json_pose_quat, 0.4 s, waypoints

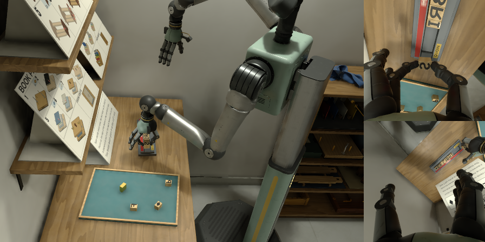R 546 1 425, 0 0 -100, 0 100 0, 126, tips 0 -75 145, 23 74 147, 0 74 147, -23 74 147. L 491 270 78, 0 0 -100, -70 -72 0, 23, tips 0 22 144, 23 -78 144, 0 -18 146, -23 -79 145. Base. Camera -262 1307 1205, 38 -70 -61, -84 -54 9
{"right": {"position": [0.546, 0.001, 0.425], "rotation": [0.001, 0.000, -1.000, 0.001], "gripper": 0.126, "thumb": [0.000, -0.075, 0.145], "index": [0.023, 0.074, 0.147], "middle": [0.000, 0.074, 0.147], "ring": [-0.023, 0.074, 0.147]}, "left": {"position": [0.491, 0.270, 0.078], "rotation": [0.001, 0.926, -0.377, -0.001], "gripper": 0.023, "thumb": [0.000, 0.022, 0.144], "index": [0.023, -0.078, 0.144], "middle": [0.000, -0.018, 0.146], "ring": [-0.023, -0.079, 0.145]}, "base": [0.000, 0.000, 0.000]}

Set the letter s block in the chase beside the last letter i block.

{"left": {"position": [0.522, 0.227, 0.076], "rotation": [0.001, 0.904, -0.427, 0.001], "gripper": 0.008, "thumb": [0.000, 0.011, 0.141], "middle": [0.000, -0.002, 0.140]}}
